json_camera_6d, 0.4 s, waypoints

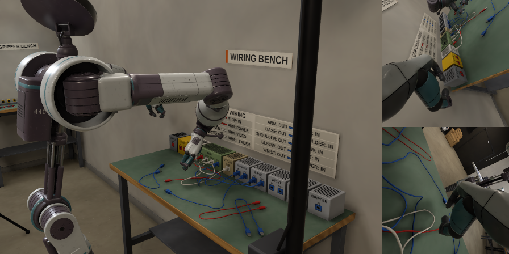R -22 199 1715, -35 86 37, -35 24 -90, 15, tips 24 33 133, 26 82 135, 9 54 93. L -205 -63 2230, 26 80 54, -80 -14 59, 15, tips 24 -34 133, 26 -83 135, 9 -54 93. Base. Camera 739, -2 -96 -27
{"right": {"position": [-0.022, 0.199, 1.715], "rotation": [0.868, 0.446, -0.217, -0.351, 0.244, -0.904], "gripper": 0.015, "thumb": [0.024, 0.033, 0.133], "index": [0.026, 0.082, 0.135], "middle": [0.009, 0.054, 0.093]}, "left": {"position": [-0.205, -0.063, 2.230], "rotation": [-0.546, 0.582, -0.603, -0.798, -0.141, 0.586], "gripper": 0.015, "thumb": [0.024, -0.034, 0.133], "index": [0.026, -0.083, 0.135], "middle": [0.009, -0.054, 0.093]}, "base": [0.000, 0.000, 0.000]}

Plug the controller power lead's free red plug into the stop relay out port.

{"right": {"position": [-0.082, 0.204, 1.738], "rotation": [0.952, 0.262, 0.161, 0.095, 0.248, -0.964], "gripper": 0.014, "thumb": [0.024, 0.034, 0.134], "index": [0.026, 0.082, 0.134], "middle": [0.009, 0.055, 0.093]}, "left": {"position": [-0.205, -0.062, 2.230], "rotation": [-0.546, 0.581, -0.603, -0.798, -0.142, 0.586], "gripper": 0.014, "thumb": [0.025, -0.034, 0.133], "index": [0.025, -0.084, 0.135], "middle": [0.009, -0.054, 0.093]}, "base": [0.000, 0.000, 0.000]}
